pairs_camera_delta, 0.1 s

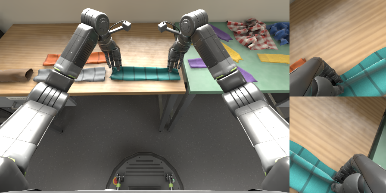R 122 -135 621, -14 86 49, -1 -49 87, 0, tips 14 38 125, 20 52 126, 4 50 127, -12 45 121, -28 49 109. L -125 -140 623, 14 86 49, 0 49 -87, 0, tips 14 -40 125, 20 -53 126, 3 -50 125, -13 -47 122, -27 -49 109. Base. Head 0 52. Camera 1271, 0 -50 -86

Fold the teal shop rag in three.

R: position x=+0 y=-2 z=-1 rotation rx=+0.5 ry=+0.0 rz=+0.0 thumb thumb_x=+1 thumb_y=+13 thumb_z=-5 index index_x=+0 index_y=-6 index_z=-3 middle middle_x=+0 middle_y=-2 middle_z=-3 ring ring_x=+0 ring_y=+4 ring_z=+0 little little_x=+0 little_y=+5 little_z=+0 | L: position x=+1 y=-2 z=+0 rotation rx=+0.5 ry=+0.0 rz=+0.0 thumb thumb_x=+2 thumb_y=-12 thumb_z=-5 index index_x=+0 index_y=+7 index_z=-3 middle middle_x=+1 middle_y=+1 middle_z=-1 ring ring_x=+0 ring_y=-4 ring_z=+0 little little_x=+0 little_y=-4 little_z=+0 | base forward=+0 left=+0 turn_left=+0.0 | head pan=-0.1 tilt=+0.0
